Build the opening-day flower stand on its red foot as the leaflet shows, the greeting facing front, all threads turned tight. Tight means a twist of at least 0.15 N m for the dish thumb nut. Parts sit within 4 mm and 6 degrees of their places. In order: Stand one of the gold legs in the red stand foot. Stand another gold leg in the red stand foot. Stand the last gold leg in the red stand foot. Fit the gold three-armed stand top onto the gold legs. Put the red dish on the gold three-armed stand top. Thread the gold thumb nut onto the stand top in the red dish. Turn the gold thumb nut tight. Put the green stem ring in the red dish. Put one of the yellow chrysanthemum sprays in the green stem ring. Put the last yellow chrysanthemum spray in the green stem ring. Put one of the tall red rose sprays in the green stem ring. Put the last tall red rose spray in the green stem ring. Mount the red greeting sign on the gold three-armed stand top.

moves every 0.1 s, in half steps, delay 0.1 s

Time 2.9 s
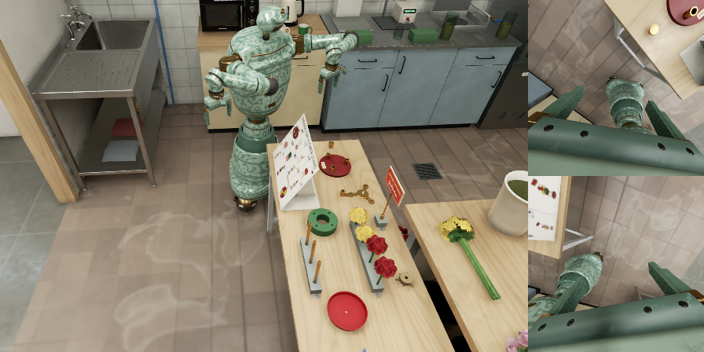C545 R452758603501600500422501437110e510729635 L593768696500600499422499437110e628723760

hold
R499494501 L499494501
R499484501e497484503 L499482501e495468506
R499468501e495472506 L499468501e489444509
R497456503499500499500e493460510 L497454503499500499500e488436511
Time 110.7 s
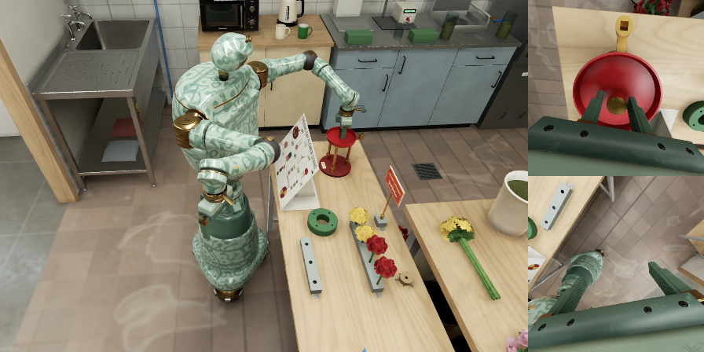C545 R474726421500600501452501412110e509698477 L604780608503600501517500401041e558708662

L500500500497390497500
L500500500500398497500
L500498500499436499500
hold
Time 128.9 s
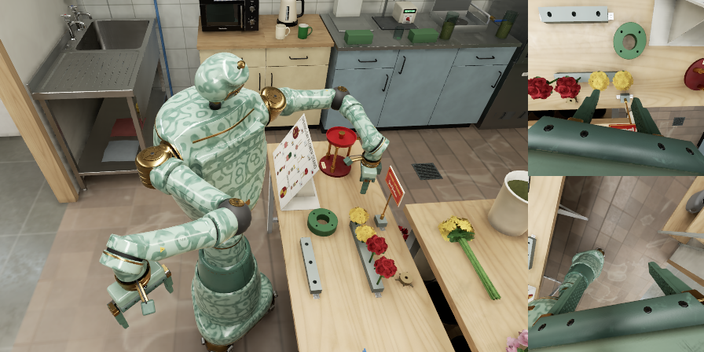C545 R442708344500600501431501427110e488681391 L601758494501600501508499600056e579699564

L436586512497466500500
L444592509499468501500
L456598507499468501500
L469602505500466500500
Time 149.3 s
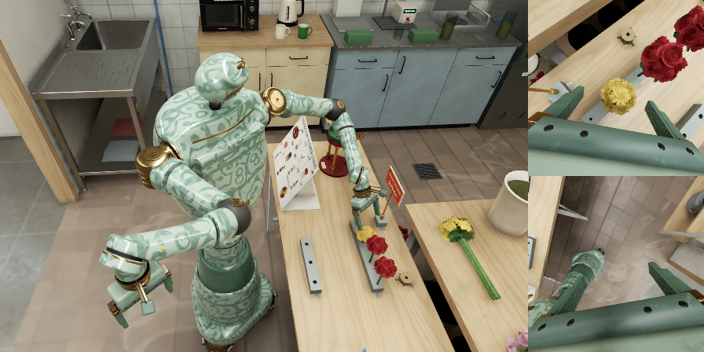C545 R442708344500600501431501427110e488681392 L618798479531588463425499434108e578715556

L500564497
L499556504
L499548504
L500528503
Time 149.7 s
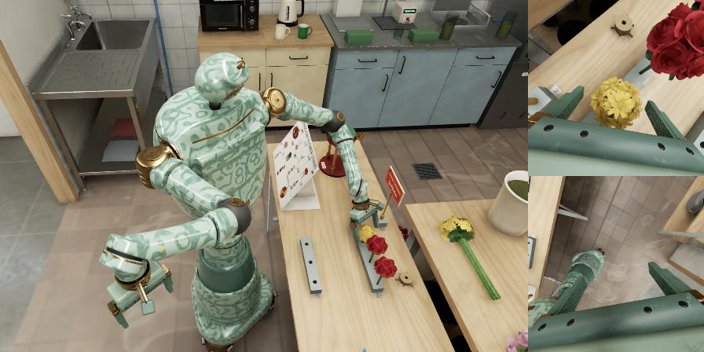C545 R442708345500600501431501427110e488681391 L618812477530587461423499436108e576722551

L500508503
hold
hold
L500496497500500500479
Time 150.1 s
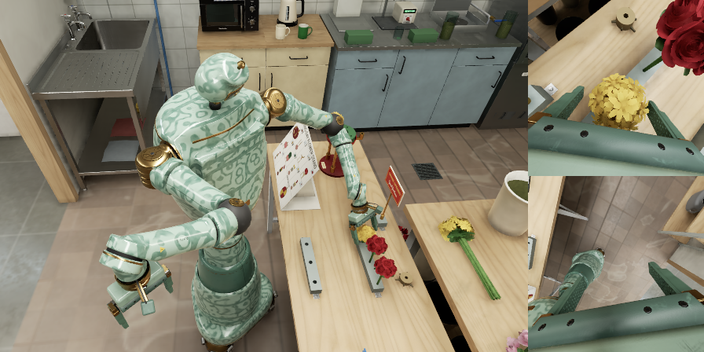C545 R442708345500600501431501427110e488681391 L618814478530587461423499436108e576722551

L498494493
hold
hold
hold
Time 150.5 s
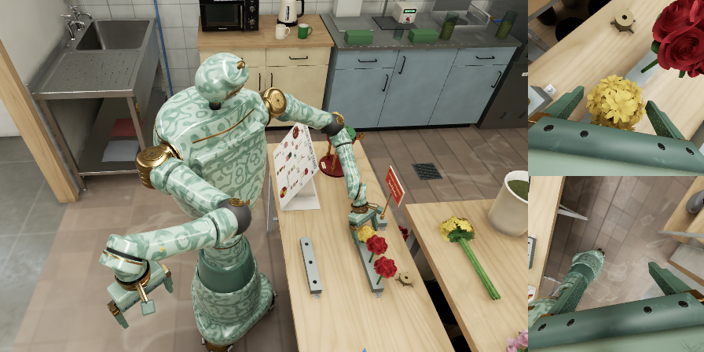C545 R442708344500600501431501427110e488681391 L618814477530587462423499436089e576722550

hold
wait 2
L500498500500500500497
hold
L499498501500500500497
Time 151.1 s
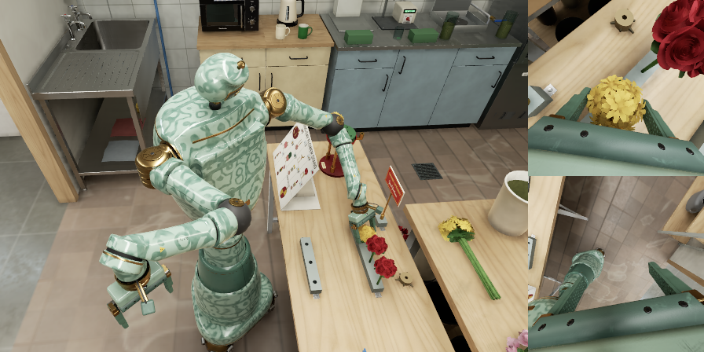C545 R442708344500600501431501427110e488681391 L618814477530587461423499436084e576722550

hold
L500500500500500500497
hold
hold
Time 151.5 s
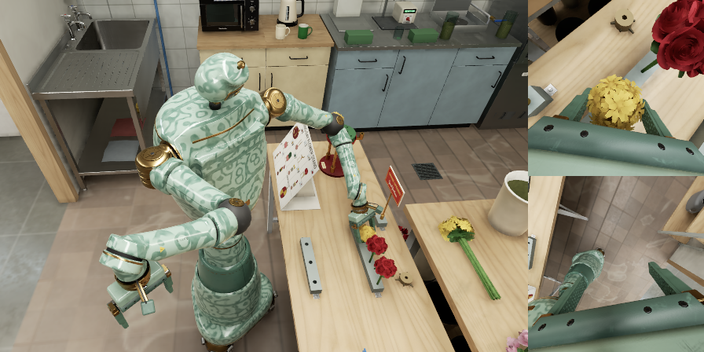C545 R442708344500600501431501427110e488681391 L618813477530587461423499436079e576722550

L500500500500500500497
hold
hold
L499484501500500500497
L499458501
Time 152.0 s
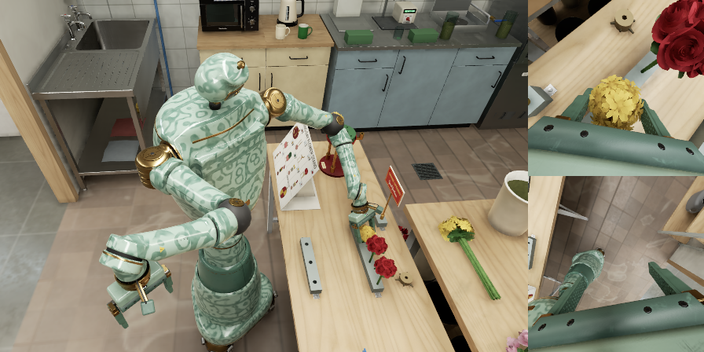C545 R442708344500600501431501427110e488681391 L618812477530587462423499436076e576722551

L501434511500498500500
L499424534500494500497
L498424560500490500500
L496434580500488500500
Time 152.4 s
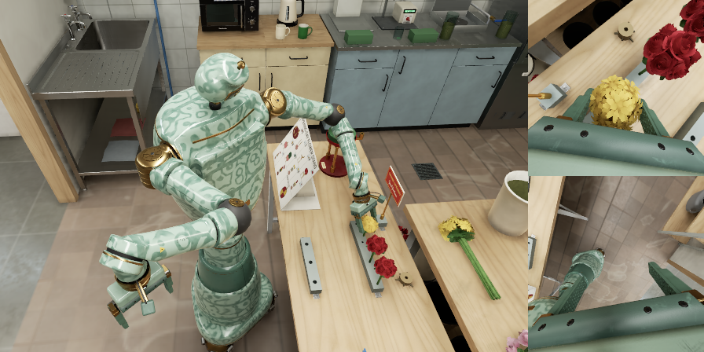C545 R442708344500600501431501427110e488681391 L618795486533587463426499432074e576712562

L495444592500488500497
L496450598500490500500
L497454599500490500500
L497458602499488501497
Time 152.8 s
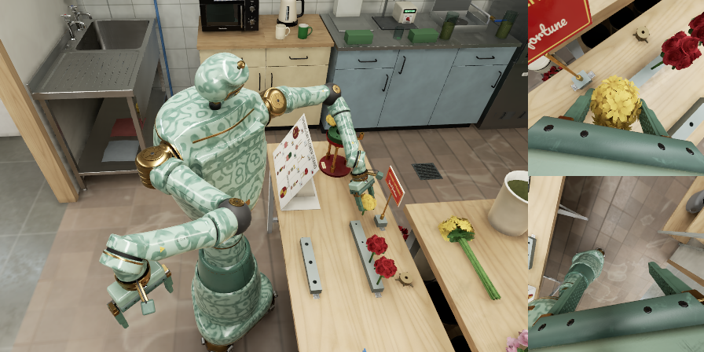C545 R442708345500600501431501427110e488681391 L617785507536587466432499427072e571697577

L497460602499488501500
L496460601500488500500
L496460601500490500500
L496460604500490500497
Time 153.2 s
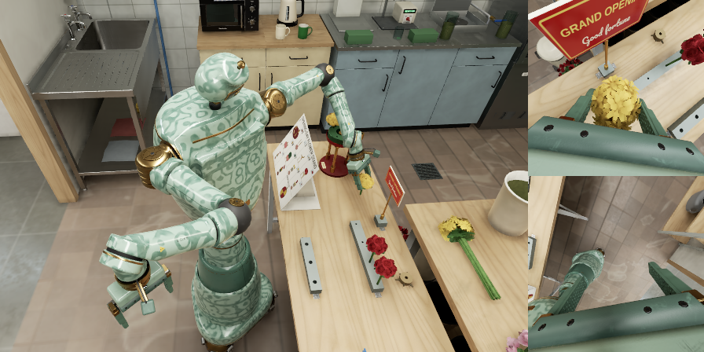C545 R442708345500600501431501427110e488681391 L617777526538587469438499422070e562681587

L496460604500488500500e453434528
L496460601500488500500e459438519
L496460601501490501500e466432508
L497458602501490501500e464442508
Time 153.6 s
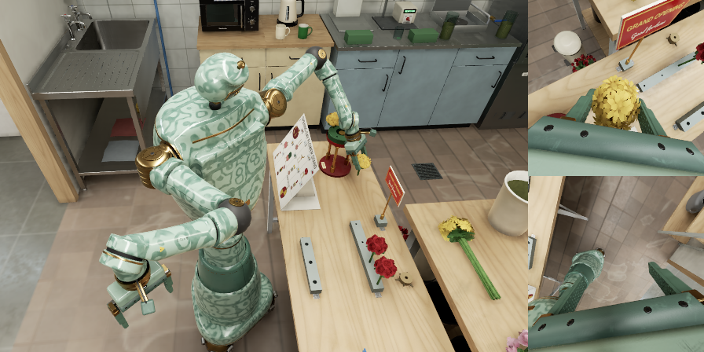C545 R442708345500600501431501427110e488681391 L616767552540587473445499416068e554666591

L499458601501488499497e441474527
L497460599499488499500e426502541
L493462601499490501500e424514540
L493462601500490500500
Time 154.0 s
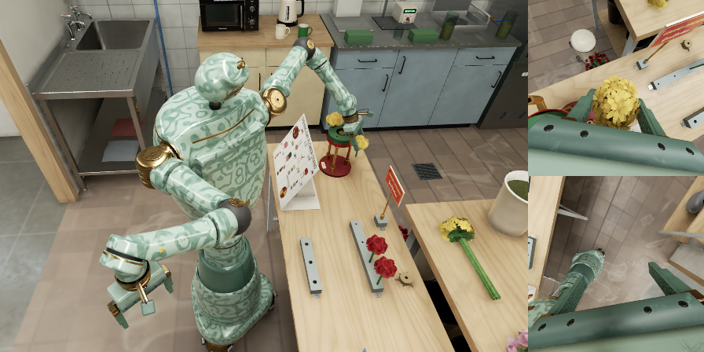C545 R442708345500600501431501427110e488681391 L616760571543587476452499412067e539664598

L494466599500490500500
L496466601500490500500
L497474591500490500497
L495486571500492500500
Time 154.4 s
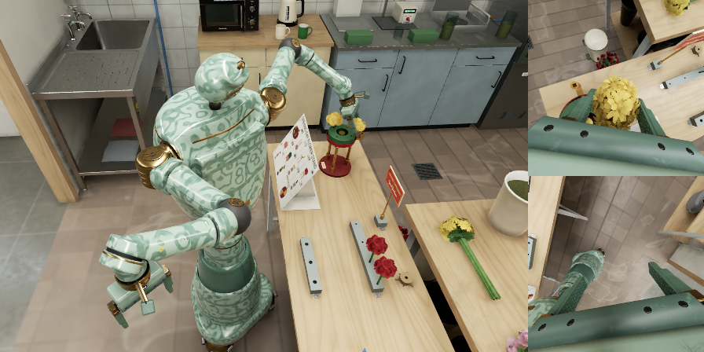C545 R442708345500600501431501427110e488681391 L615753592545587479459499409067e528668603

L498494544501494501500
L500498518
hold
hold
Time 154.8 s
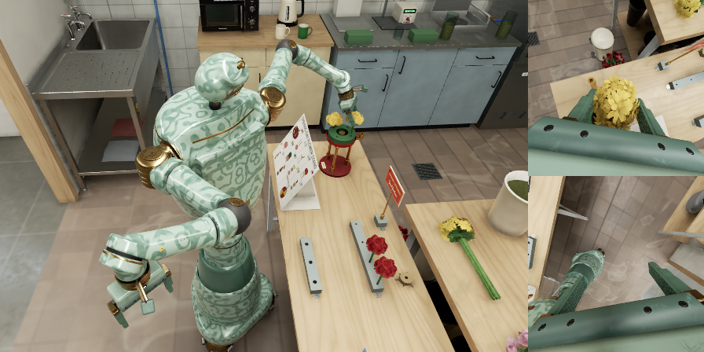C545 R442708345500600501431501427110e488681391 L615752598545587480461499408065e527670603

hold
hold
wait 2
L503504500
L503510500
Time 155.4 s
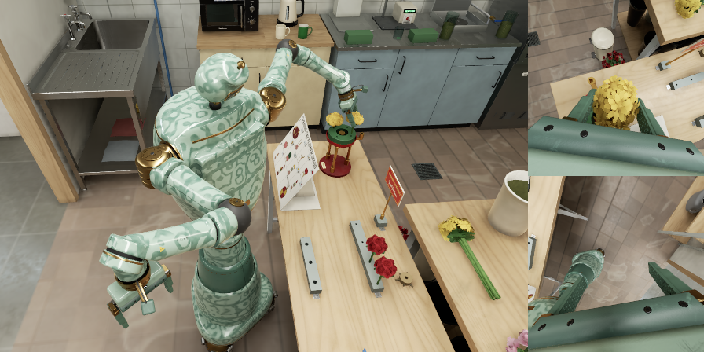C545 R442708345500600501431501427110e488681391 L616753598545587480461499408065e527670603

L503512500
L500512500
L497514500
L497518500
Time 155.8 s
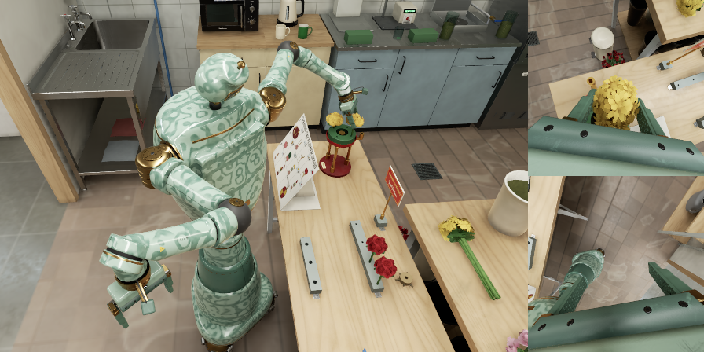C545 R442708345500600501431501427110e488681391 L616756598545587480461499408065e528671603

L500528500
L500536500
L500534500
L500526500
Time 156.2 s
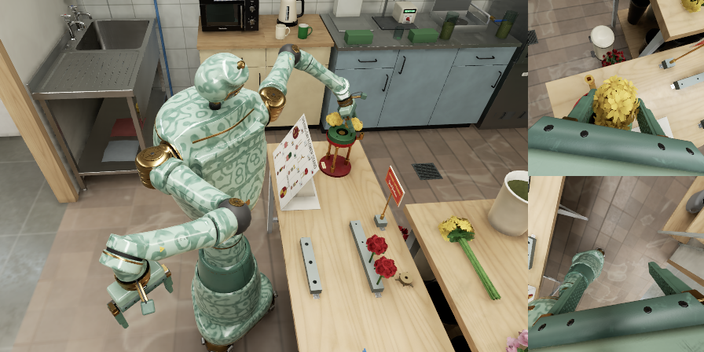C545 R442708345500600501431501427110e488681391 L616763598545587480461499408065e530675603

L499512499
hold
L499500501
hold
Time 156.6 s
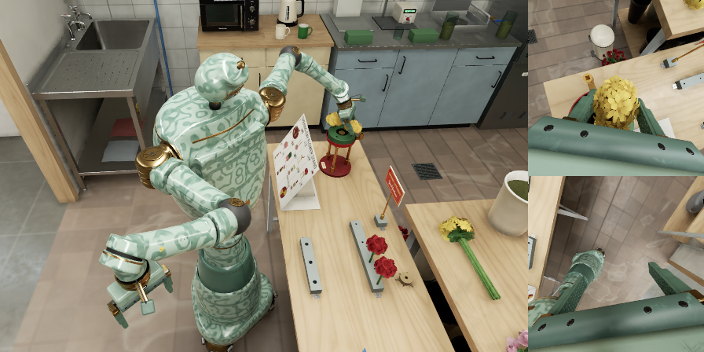C545 R442708345500600501431501427110e488681391 L616764598545587480461499408065e531676603

hold
L500500500500500500539
hold
hold
hold
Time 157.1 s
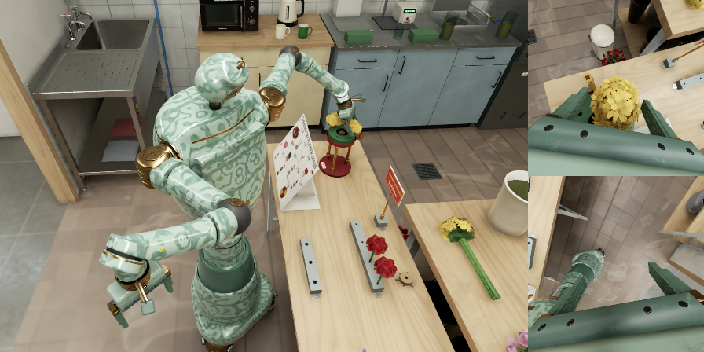C545 R442708345500600501431501427110e488681391 L616764598545587480461499408104e531676603

L500494500
L500470500
L499444499
L499430489500502500500
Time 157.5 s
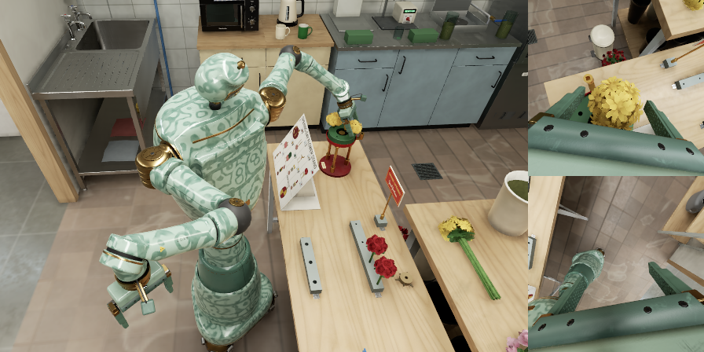C545 R442708345500600501431501427110e488681392 L616758598545587480461499408104e529673603

L500428473499504499504
L504450439499506499500
L506476406500508500500
L508496392500510500500
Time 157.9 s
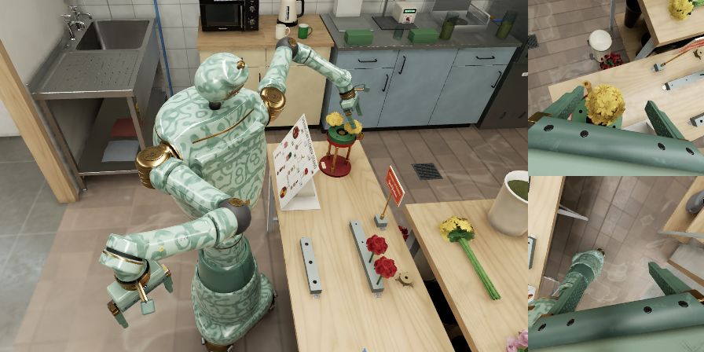C545 R442708345500600501431501427110e488681392 L616748589545587479458499409108e529664601

L507506391500510500500
L505512392500510500500
L505516392499510499500
L507518391499510499500
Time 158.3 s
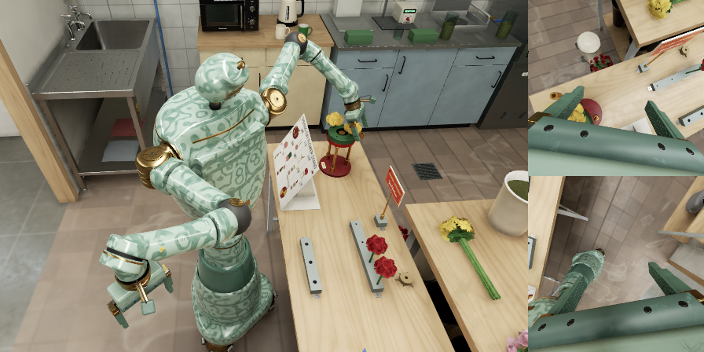C545 R442708345500600501431501427110e488681392 L617749565543587476452500412108e540657595

L507518391500510500500
L505518389500510500500
L504518391499510499500
L504518394499510499500
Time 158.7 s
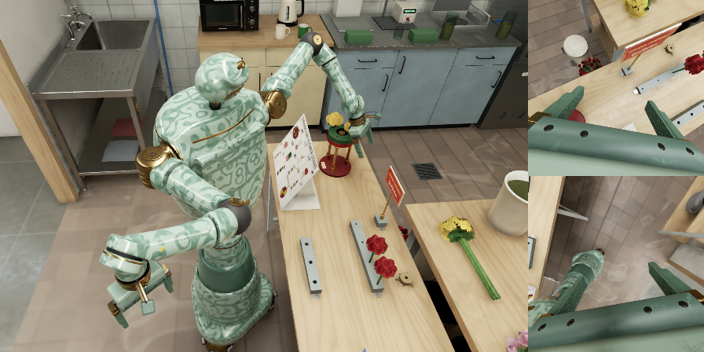C545 R442708344500600501431501427110e488681392 L618754538541587472444500417108e554658587

L507518393499510499500
L505518392500508500500
L505518392500508500500
L504518391500510500500
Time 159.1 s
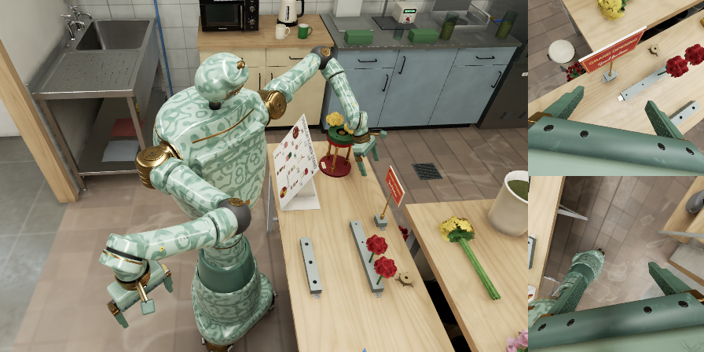C545 R442708345500600501431501427110e488681392 L619758514539587470439500421108e564675585

L504520391499510499500
L505518392499510499500
L505518392500510500500
L504520391500510500500
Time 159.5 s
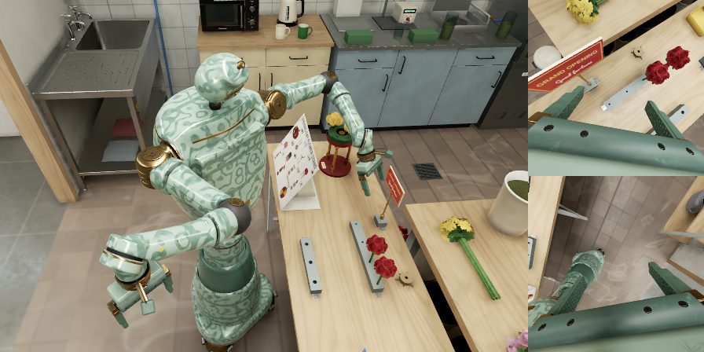C545 R442708345500600501431501427110e488681392 L620762494537587467434499425108e572701575

L502524389500510497500e527586416
L502528392500510497500
L504534396500510500500
L503546404500510500500
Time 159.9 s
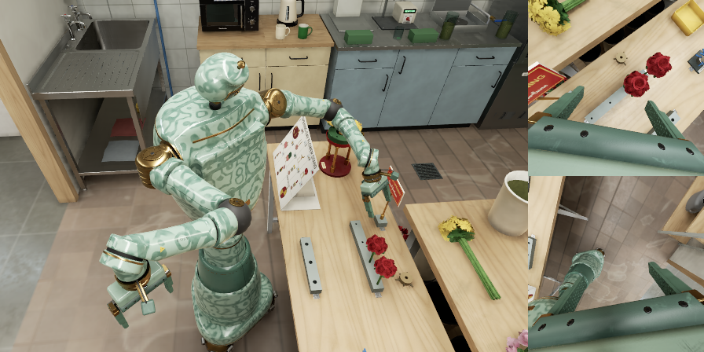C545 R442708344500600501431501427110e488681392 L621767470534587464429500430108e576718555

L502558413500510497500
L501572439500510497500
L499582465499508499500
L498578487
